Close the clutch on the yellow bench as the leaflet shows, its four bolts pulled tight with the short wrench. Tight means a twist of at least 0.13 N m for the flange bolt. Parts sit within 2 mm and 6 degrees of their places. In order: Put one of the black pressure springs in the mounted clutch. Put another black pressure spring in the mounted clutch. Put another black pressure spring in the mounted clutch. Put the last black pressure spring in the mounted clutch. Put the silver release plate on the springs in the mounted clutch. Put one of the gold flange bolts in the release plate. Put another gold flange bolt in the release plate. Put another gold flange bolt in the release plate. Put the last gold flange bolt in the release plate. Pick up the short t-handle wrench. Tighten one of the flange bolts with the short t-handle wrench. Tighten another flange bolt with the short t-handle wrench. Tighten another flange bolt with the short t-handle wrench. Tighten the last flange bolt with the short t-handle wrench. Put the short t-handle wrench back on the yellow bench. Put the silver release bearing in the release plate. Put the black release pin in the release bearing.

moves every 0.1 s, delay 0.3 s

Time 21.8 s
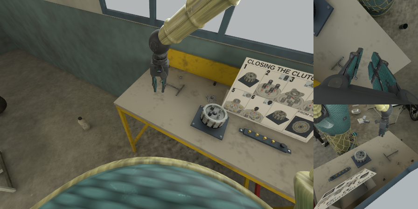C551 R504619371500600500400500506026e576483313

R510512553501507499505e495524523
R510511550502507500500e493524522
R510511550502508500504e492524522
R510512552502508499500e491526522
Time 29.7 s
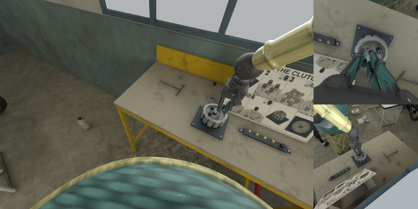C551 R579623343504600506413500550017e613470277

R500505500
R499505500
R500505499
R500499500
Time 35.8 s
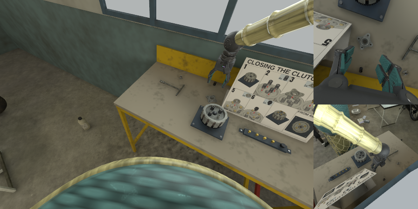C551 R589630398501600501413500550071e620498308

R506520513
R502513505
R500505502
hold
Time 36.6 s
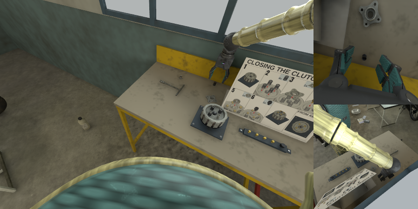C551 R597639416500600500413500550071e620513320

R500521501e501512506
R499509500
R499504499
hold
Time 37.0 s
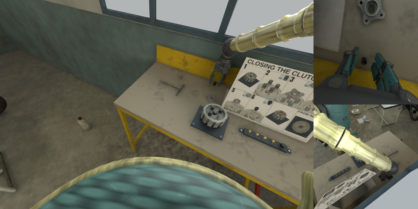C551 R597648417499600500413500550033e620519323

hold
R500499500500500500476
hold
hold
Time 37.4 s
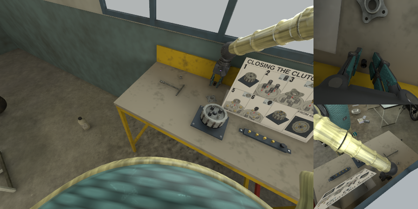C551 R597651417500600500413500550032e621521324

hold
hold
hold
R499490499
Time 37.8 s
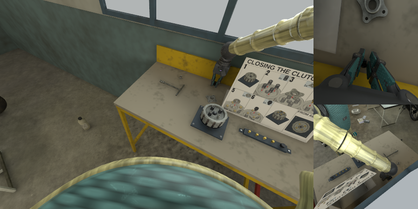C551 R597651417500600500413500550017e621521324

R498479497
R494470491
R490465484
R489466474e503469477
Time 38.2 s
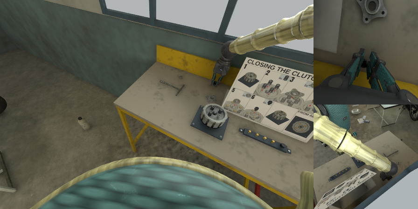C551 R597648417499600500413499550016e620520323

R489470466e507470473
R488478457e506469471
R486485451e504469470
R484489448e502471470
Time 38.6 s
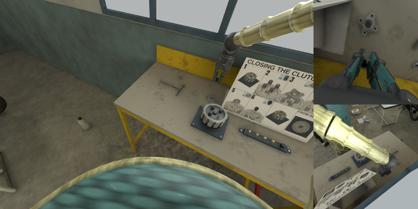C551 R594635408500600501413499550016e621508316

R485489447e501472470
R485488448e500473470
R485489448499499500500e499474470
R485489448e498475470
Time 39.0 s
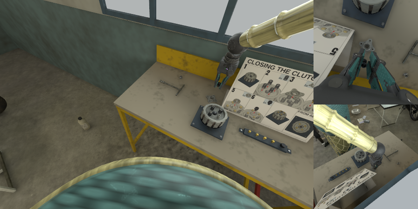C551 R588628387500600501414499550016e623494303

R485489448e497476469
R485489447e496477468
R485489447e495478468
R485490448e494479468
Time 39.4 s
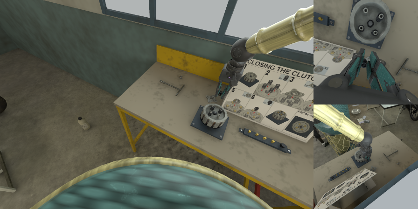C551 R583624367500600501413499549016e622482289

R485493452e493482472
R490503467e493490488
R495514484e494498506
R498515495e496502510
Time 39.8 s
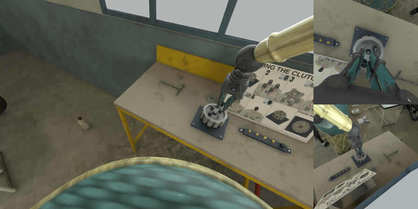C551 R577619341500600501413500550016e620472275

R499508499e498501506
Re500500502
hold
R500500500
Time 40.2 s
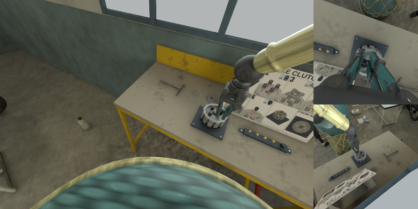C551 R575623334500600500413500550016e616470273

hold
hold
hold
R499500500
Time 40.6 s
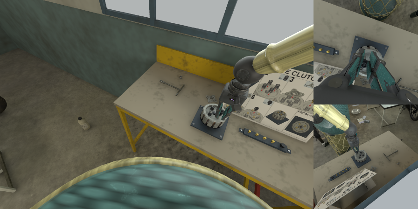C551 R575623334500600500413500550016e617470274

R499501500
R499503500
R499504500
R500504500
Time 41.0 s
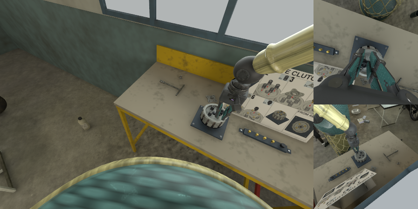C551 R575623334500600500413500550016e616470274

R500505500
R500505499
R500505500
R499505500
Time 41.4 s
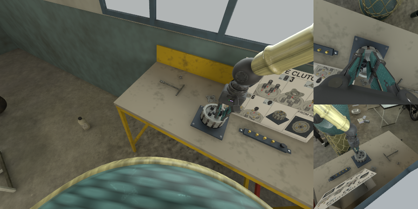C551 R575625334500600500413500550016e616470276

R499505500
R500505500
R500505500
R499505500
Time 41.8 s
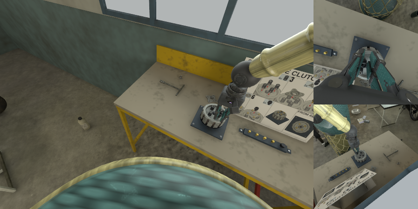C551 R575627334500600500413500550016e614471278

R499505500
R500504500
R500504500
R500505499
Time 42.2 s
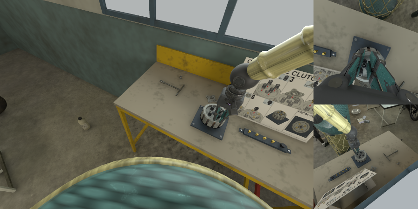C551 R575630334500600500413500550016e613471281

R499506499
R499504500
R499500500
hold
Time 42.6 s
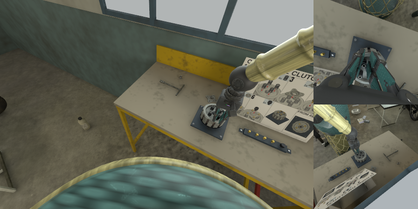C551 R575632334500600500413500550016e612472283

hold
hold
hold
hold
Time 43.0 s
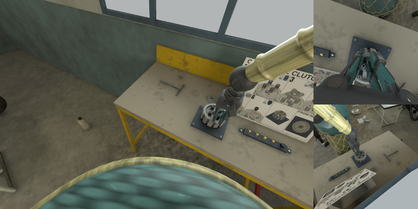C551 R575632334500600500413500550016e611472283

R500500500500500501510
R500500500500500500508
hold
R499499500500500500500
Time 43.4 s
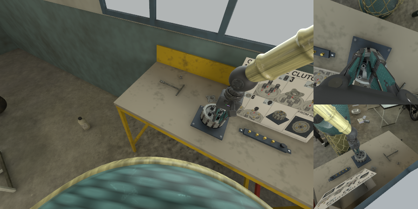C551 R575632334500600500413500550016e611472283

R499494500
R500482500
R499477505500503500526
R497481517500508500500e502497494
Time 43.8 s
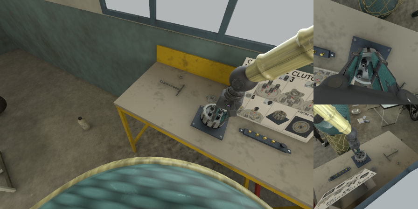C551 R575631334500600500413500550025e612472283

R496491529500513500540e494502509
R497501536500516500532e488505521
R498507537500518500523e485508527
R500507536500518500500e486508526
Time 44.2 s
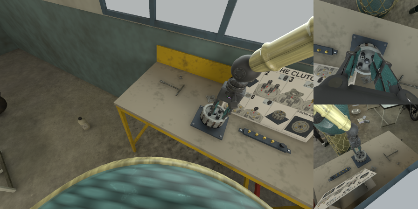C551 R574623339500600500418499557051e614470278

R503507534501517500516e487509524
R505507534501517500500e489509522
R508507534500517500509e490511522
R510507534500517500500e492512520
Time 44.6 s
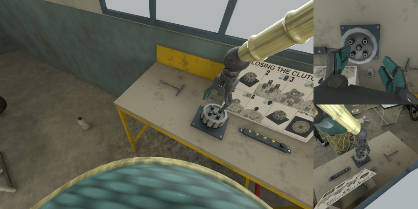C551 R573626355500600500435500576089e608473288

R512507533501518499503e494512519
R515507532501517499500e495512518
R517507531501517500500e496512518
R519508531501517500500e498514518
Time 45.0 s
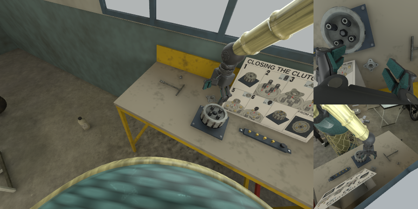C551 R576629368499600499454500589105e604478297

R517511526501515500500
R512519517500511500500
R506520509500506499500
R502513505
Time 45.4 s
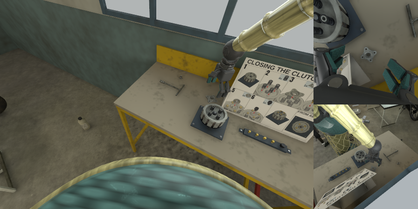C551 R584633384500600500482500598108e602484305

R500505502501500500500
hold
hold
hold
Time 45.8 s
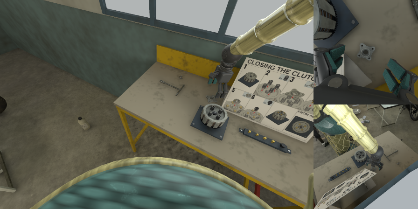C551 R587639388500600500490500600108e601489312

hold
R500512499500500500481
R501524499500500500464
R501530500e499518516
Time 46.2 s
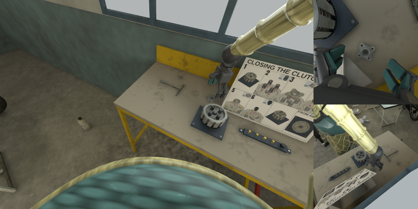C551 R587640388500600500490500599108e601490312

R500527501e500517514
R500520500e499513511
R500513500e499509508
R499508499e499505505
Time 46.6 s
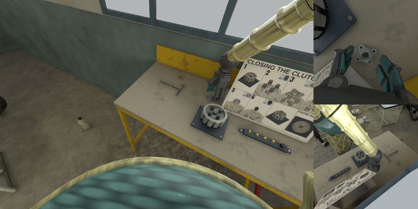C551 R587649388500600500490500599072e601494316

R499504500e499503503
R500501500e499501501
Re500501500
hold
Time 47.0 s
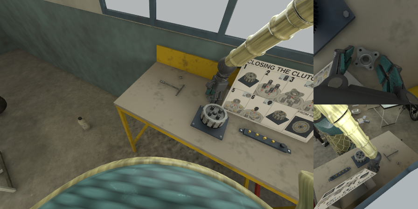C551 R587655388500600500490500599072e600499320

R500499500500501500476
hold
hold
hold
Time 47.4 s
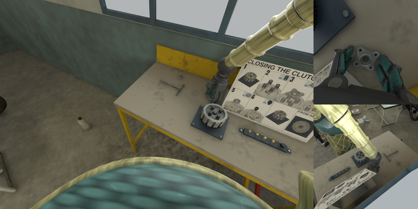C551 R587655388500600500490500600072e600499320

hold
hold
R499487500
R499473499
R498460495500501500500e502475478
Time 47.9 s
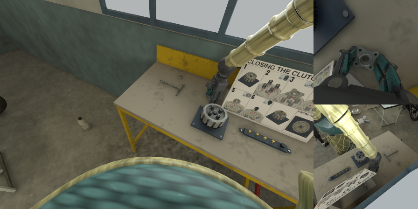C551 R587655388500600500491500600059e600499320

R497454488499504500500e500470472
R494459475499510500500e492466470
R491468463500515500500e485464469
R489475456500517499500e481465469
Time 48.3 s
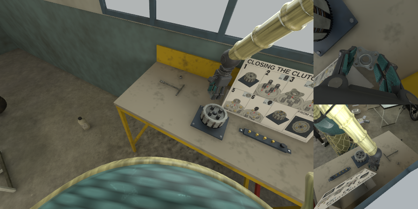C551 R587642386500600501492499600059e600492314

R488477454499518500500
R489479454499519500500
R489480454499519500500
R489480454499518500500
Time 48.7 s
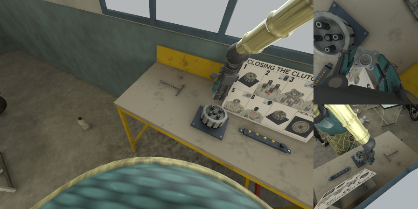C551 R583629370501600501515499599059e595477301

R489482457499517500500e482477467
R493496470499513500500e489489484
R497511484499507501500e494501503
R499514495e498505509
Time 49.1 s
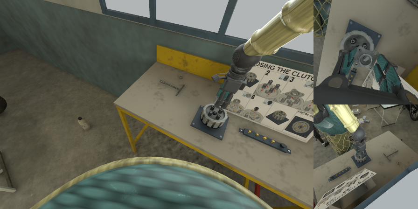C551 R580621353501600501538499592059e585463285

R499507499e499503505
R499501498e500501502
Re500500501
hold
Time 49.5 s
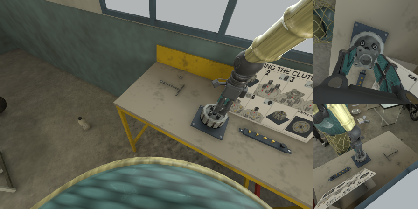C551 R578623344500600500550500587059e581461282

hold
hold
hold
R495504503
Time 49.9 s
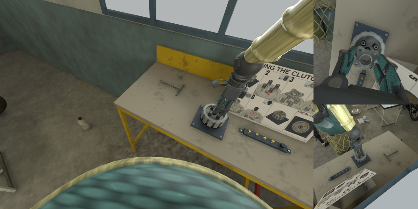C551 R578623344500600500550500587059e581462283

R492509506500501499500
R493511506
R496509504
R499505501e505504504
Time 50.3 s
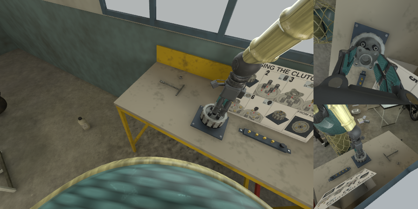C551 R577624344500600500550500587059e581462285

Re506502500
hold
hold
R499500500
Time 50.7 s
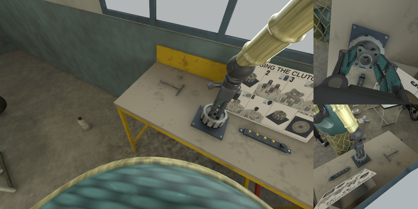C551 R575628346501600500550500586059e578464289

R500502499
R500504499
R500505500
R499505500
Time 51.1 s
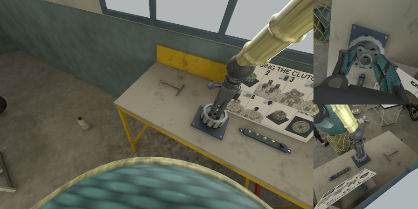C551 R575628346501600500550500586059e579464289

R499503500
R500500500
hold
hold
